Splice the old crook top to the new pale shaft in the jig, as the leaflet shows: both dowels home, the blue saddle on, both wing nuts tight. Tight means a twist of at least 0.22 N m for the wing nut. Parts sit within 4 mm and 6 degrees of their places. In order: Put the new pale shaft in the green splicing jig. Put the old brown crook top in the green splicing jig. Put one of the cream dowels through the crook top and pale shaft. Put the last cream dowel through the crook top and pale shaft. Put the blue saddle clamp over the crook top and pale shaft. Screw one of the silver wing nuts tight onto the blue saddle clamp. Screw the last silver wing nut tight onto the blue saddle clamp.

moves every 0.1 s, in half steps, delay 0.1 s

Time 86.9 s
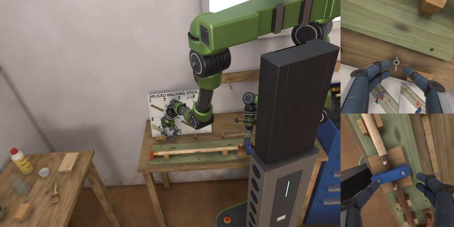C537 R577763523500600501533499595075t500454645i512547647m488546647e644694480 L457779561500600500401500483026t500522646i512479646m488479646e508693491

R515464537502548499500t500504500i500495500m500495500
R515464537502548499500i500499500m500499500
R516464539500548500500t500506500i500498500m500495500
R514464540500548500500t500501500m500497500
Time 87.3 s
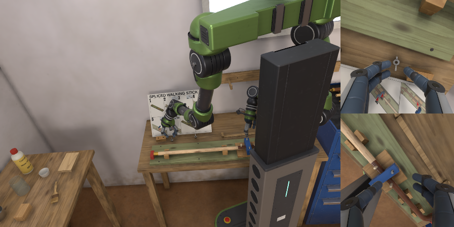C537 R579757530501600501559499581064t500460645i512540647m488541647e643694476 L457779561500600500401500483026t500522646i512479646m488479646e508693491

R513464542500546500500t500504500i500496500m500497500
R513464542502546499500t500499500i500499500m500499500
R513464542502548499500
R512464540502548499500t500498500
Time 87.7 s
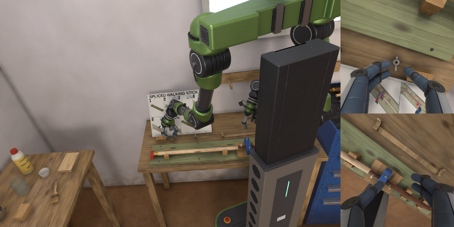C537 R582751537501600500580499560058t500463645i512537647m488538647e641694474 L457779561500600500401500483026t500522646i512479646m488479646e508693491

R512464540500548500500
R510464539500548500500
R510466539500548500500
R511468537502548499500
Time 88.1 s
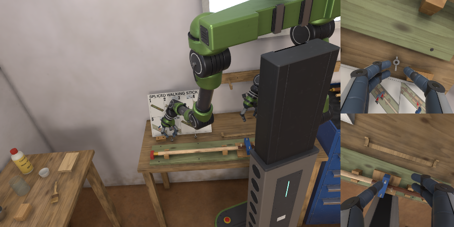C537 R583745545501600500594499534060t500461645i512538647m488538647e638694474 L457779561500600500401500483026t500522646i512479646m488479646e508693491

R510470535502548499500
R511472532502548499500
R510472528503548501500
R513474525503548501500
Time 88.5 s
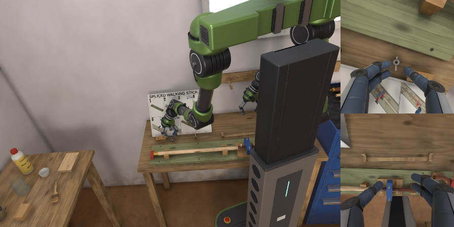C537 R585739551501600500600499505060t500461645i512538647m488538647e637694474 L457779561500600500401500483026t500522646i512479646m488479646e508693491

R513478521500548500500
R516480517500548500500
R516484513501546502500
R516486508503542501500
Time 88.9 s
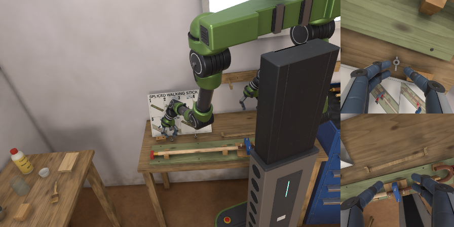C537 R587736555501600499597499476060t500461645i512538647m488538647e636694473 L457779561500600500401500483026t500522646i512479646m488479646e508693491

R515490505503536501500
R513492501500528500500
R511496500500518500500
R506498498500510500500
